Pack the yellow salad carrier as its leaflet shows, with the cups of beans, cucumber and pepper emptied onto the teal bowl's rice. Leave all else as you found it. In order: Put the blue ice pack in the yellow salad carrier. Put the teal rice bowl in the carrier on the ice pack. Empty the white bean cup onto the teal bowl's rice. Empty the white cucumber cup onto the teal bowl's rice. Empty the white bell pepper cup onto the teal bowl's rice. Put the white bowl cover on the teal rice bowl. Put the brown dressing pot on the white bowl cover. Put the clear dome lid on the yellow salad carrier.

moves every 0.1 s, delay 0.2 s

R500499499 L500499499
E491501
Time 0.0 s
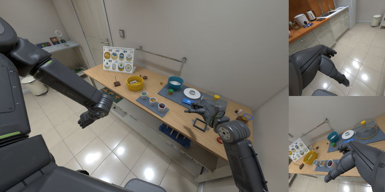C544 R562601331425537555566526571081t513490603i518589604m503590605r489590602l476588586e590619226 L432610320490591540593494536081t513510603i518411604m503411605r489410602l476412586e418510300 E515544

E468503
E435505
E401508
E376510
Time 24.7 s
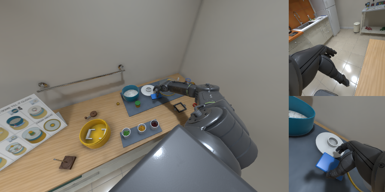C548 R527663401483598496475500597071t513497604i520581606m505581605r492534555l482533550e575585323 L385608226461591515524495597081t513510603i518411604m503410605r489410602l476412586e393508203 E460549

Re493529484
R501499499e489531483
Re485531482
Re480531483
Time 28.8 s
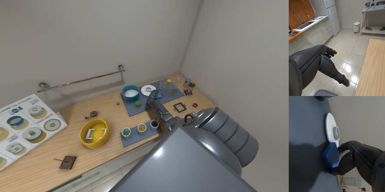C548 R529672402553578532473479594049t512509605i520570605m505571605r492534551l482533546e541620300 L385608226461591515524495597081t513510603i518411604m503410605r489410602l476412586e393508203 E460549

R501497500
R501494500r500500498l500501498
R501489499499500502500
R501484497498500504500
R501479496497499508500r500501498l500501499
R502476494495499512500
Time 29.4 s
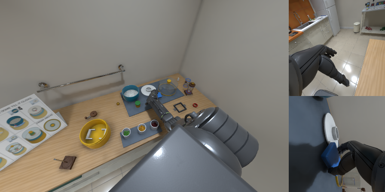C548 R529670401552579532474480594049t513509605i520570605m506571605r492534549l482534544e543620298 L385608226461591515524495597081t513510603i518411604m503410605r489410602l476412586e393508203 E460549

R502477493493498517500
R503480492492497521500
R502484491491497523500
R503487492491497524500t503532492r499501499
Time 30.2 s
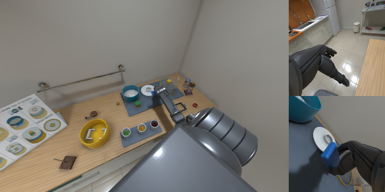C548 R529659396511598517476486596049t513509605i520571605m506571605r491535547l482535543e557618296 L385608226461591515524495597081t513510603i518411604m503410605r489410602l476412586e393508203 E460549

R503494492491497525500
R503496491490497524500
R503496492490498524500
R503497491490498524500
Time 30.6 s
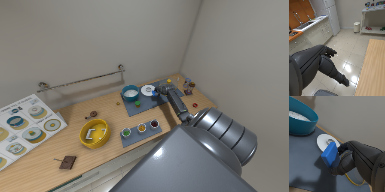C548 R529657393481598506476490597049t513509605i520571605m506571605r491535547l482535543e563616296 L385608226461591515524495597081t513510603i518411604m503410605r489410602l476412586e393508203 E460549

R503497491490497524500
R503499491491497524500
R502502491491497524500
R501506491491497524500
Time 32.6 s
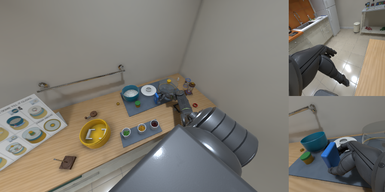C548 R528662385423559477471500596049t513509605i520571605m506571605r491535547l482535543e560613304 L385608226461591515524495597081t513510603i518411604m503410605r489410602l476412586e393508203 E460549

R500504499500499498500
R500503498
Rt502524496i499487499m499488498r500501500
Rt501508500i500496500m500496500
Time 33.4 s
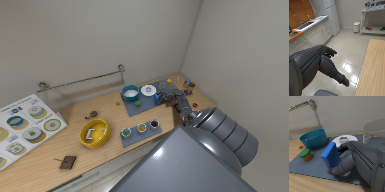C548 R528664385425561475470502595053t513506605i520572605m506572606r491535547l482535543e560612306 L385608226461591515524495597081t513510603i518411604m503410605r489410602l476412586e393508203 E460549

Rt500494500i500505500m500505500r500500501l500500501
Rt500490500i500510500m500510500l500499503
Rt500489499i500509500m500511499r500499505
Rt500494500i500506500m500506500r500499504l501499504
Rl501499503
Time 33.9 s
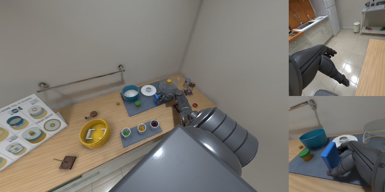C548 R528665385425561475470502595069t513498605i520580606m506580606r491535549l482534545e560612306 L385608226461591515524495597081t513510603i518411604m503410605r489410602l476412586e393508203 E460549

Rr500500502l501499503
Ri500499500
Rr500500502
Rr500500502l500500501
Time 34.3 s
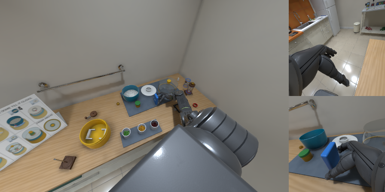C548 R528665385425561475470502595076t513494605i520583605m506584606r492534555l482532550e560612306 L385608226461591515524495597081t513510603i518411604m503410605r489410602l476412586e393508203 E460549

hold
R501499499r500500501
R503497499500501501500
R506494500
R510489502501501500500
R513485503502500498500
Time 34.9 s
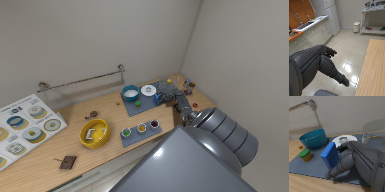C548 R529664385424560476470502596076t513495605i520583605m506584606r492534555l482533550e560612305 L385608226461591515524495597081t513510603i518411604m503410605r489410602l476412586e393508203 E460549

R513481503504500492500
R509480502505500486500
R503481500507500479500
R497482498508500475500
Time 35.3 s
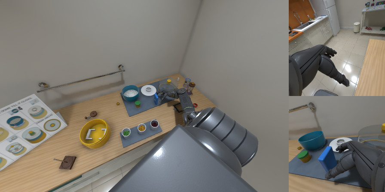C548 R533659386429567478471500596076t513495605i520583605m506584606r492534555l482533550e564612303 L385608226461591515524495597081t513510603i518411604m503410605r489410602l476412586e393508203 E460549

R492484496509500472500
R489485495509500472500e511501488
R487487495510499472500
R485489495510498472500
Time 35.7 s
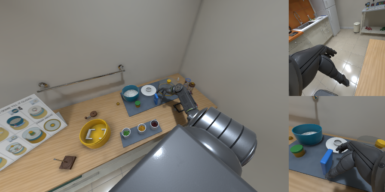C548 R532654386455588486471501596076t513495605i520583605m506584606r492534555l482533550e570613297 L385608226461591515524495597081t513510603i518411604m503410605r489410602l476412586e393508203 E460549

R485492495510497472500
R485495494510495472500
R485497493510493473500
R485499493511491473500
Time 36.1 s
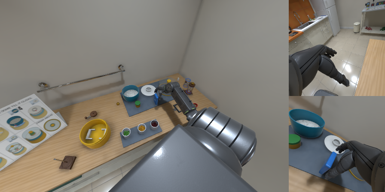C548 R528651385488599496468500595076t513495605i520583605m506584606r492534555l482533550e571613296 L385608226461591515524495597081t513510603i518411604m503410605r489410602l476412586e393508203 E460549

R485502493511490473500
R486504492512490474500
R487507491512491474500
R489509491513493474500
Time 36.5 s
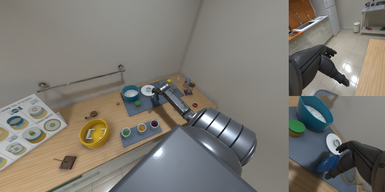C548 R524652383521597510457500590076t513495605i520583605m506584606r492534555l482533550e569613297 L385608226461591515524495597081t513510603i518411604m503410605r489410602l476412586e393508203 E460549

R490511492514495474500
R491513494514497474500
R493515495514500474500
R494516497515502473500
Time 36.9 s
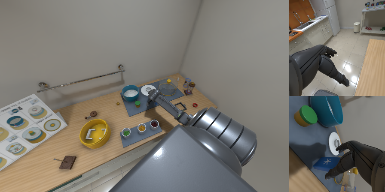C548 R521655381549583527451500587076t513495605i520583605m506584606r492534555l482533550e564616296 L385608226461591515524495597081t513510603i518411604m503410605r489410602l476412586e393508203 E460549

R496516498515504473500
R497515500514504474500e465510498
R498513500513505476500e461511495
R499511500511505478500e460510492
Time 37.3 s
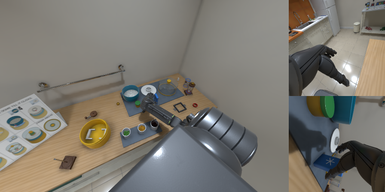C548 R520661381573557537455500589076t513495605i520583605m506584606r492534555l482533550e554620295 L385608226461591515524495597081t513510603i518411604m503410605r489410602l476412586e393508203 E460549

R499508500508504483500e467507494
R500505500505502489500e477504496
R500503499503501494500
hold
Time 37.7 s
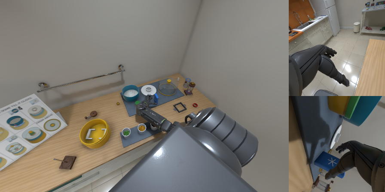C548 R520663381585535538459500591076t513495605i520583605m506584606r492534555l482533550e543622293 L385608226461591515524495597081t513510603i518411604m503410605r489410602l476412586e393508203 E460549

hold
hold
R501499500
hold
hold
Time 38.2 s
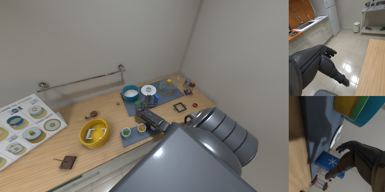C548 R520663381586533538460500591076t513495605i520583605m506584606r492534555l482533550e541623292 L385608226461591515524495597081t513510603i518411604m503410605r489410602l476412586e393508203 E460549

R502500501
hold
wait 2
R502500501500502500500t499502500i500498500m500498500
R504501502500505500500t500504501e488500501
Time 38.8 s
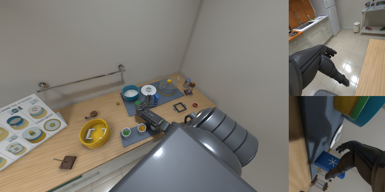C548 R520664382586533538460500591076t513495605i520583605m506584606r492534555l482533550e541622293 L385608226461591515524495597081t513510603i518411604m503410605r489410602l476412586e393508203 E460549

R508503504500508501500t500519502i499491501m500491500r500500498l500501498e482499502
R510504506499510501500t500502500i500499500m500499500r500500501l500501500e481498505
R511504506500508500500t500513501i499493501m500494500r500500499l500500499
R511504504500505500500t500491498i500501499m500498499r500500501l500500501
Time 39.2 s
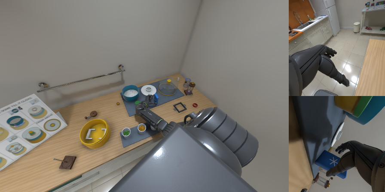C548 R523665383589534531467500594059t513506607i520577606m506578606r492534554l482533549e537622294 L385608226461591515524495597081t513510603i518411604m503410605r489410602l476412586e393508203 E460549

R509502502t500494498i500499499m500496499
R507501501t500489498i500500499m500495500
Rt500494499i500496500m500495500
Ri500495500m500495500
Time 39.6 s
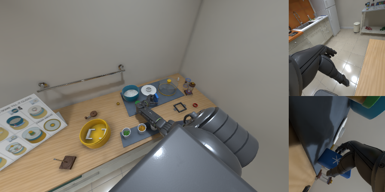C548 R526666384590533527471500596064t513498605i520576605m506573605r492534555l482533550e536622295 L385608226461591515524495597081t513510603i518411604m503410605r489410602l476412586e393508203 E460549

Ri500495500m500501500
Ri500495500m500501500
Ri500495500m500502500
Rt500502500i500499500m500499500
Rt500519502i500493500m500491499r500500499l501500499
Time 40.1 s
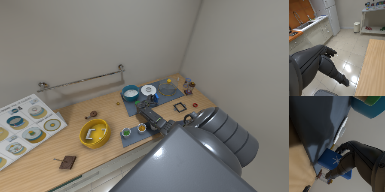C548 R526666384590533527471500596063t513496604i520570605m506573605r492534555l482533550e536622295 L385608226461591515524495597081t513510603i518411604m503410605r489410602l476412586e393508203 E460549

Rt502538497i499484497m499482496r500500497l501500498
Rt504550488i498476494m499477493
Rl500500498
Rt504546486i498474493m499478493r500500498l500500498
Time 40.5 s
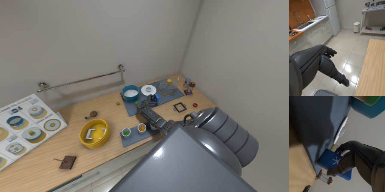C548 R526666384590533527471500596049t513505606i520567605m505567604r492534553l482533548e536622295 L385608226461591515524495597081t513510603i518411604m503410605r489410602l476412586e393508203 E460549

Rr500500498
Rm500478493r500500498l501501498
Rt503546486r500500498
hold
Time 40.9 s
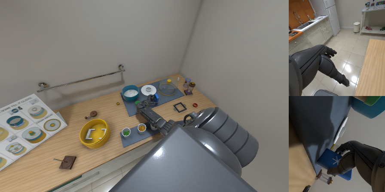C548 R526666384590533527471500596048t513506605i519567605m504567605r492533551l482533546e536622295 L385608226461591515524495597081t513510603i518411604m503410605r489410602l476412586e393508203 E460549

R501500499r500501498l500500498
hold
hold
R501498499
R500495499i498475493r500501499l500501499
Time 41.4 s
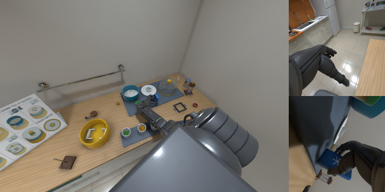C548 R526666384590533527471500596048t512505605i520566605m506566605r492534548l482534544e536622295 L385608226461591515524495597081t513510603i518411604m503410605r489410602l476412586e393508203 E460549

R498491498500500501500
R495487497501500503500
R489484494503500506500
R482481491504499509500r499501499
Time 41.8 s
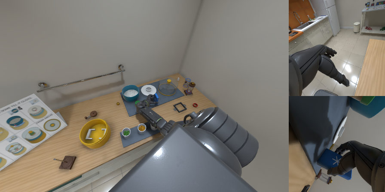C548 R525664384590535527471499596048t512505605i520566605m506567605r492535548l482535543e537622294 L385608226461591515524495597081t513510603i518411604m503410605r489410602l476412586e393508203 E460549

R474480488506499512500
R468481485506498515500
R464483483507498518500
R461485481506497520500
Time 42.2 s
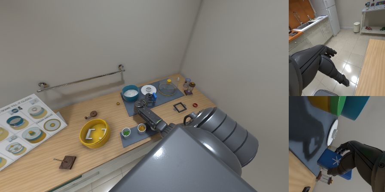C548 R516657380584545531471490595048t512505605i520566605m506567605r491536547l482535543e536624290 L385608226461591515524495597081t513510603i518411604m503410605r489410602l476412586e393508203 E460549

R460486481505496522500
R460486481504495522500
R460487481503495522500t505546487
R460488481502495522500
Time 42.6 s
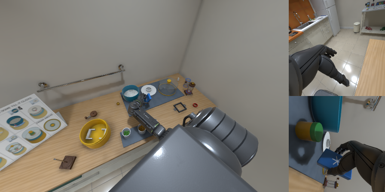C548 R502653374568562538471476593048t512505605i520566605m506567605r491536547l482535543e533625283 L385608226461591515524495597081t513510603i518411604m503410605r489410602l476412586e393508203 E460549

R460489481501495522500
R461489482500494522500
R461491481498493522500
R460491482497493522500e496500496
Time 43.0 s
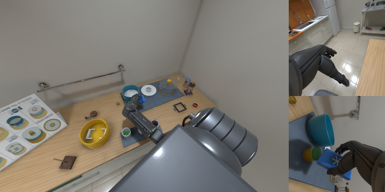C548 R487650368547577543473467590048t513505605i520566605m506566605r491536547l482535543e529626278 L385608226461591515524495597081t513510603i518411604m503410605r489410602l476412586e393508203 E460549

R459492482496493521500e499499502
R459492482495493521500e501498508
R458493481494492521500e499498509
R457493481493492520500e499498512
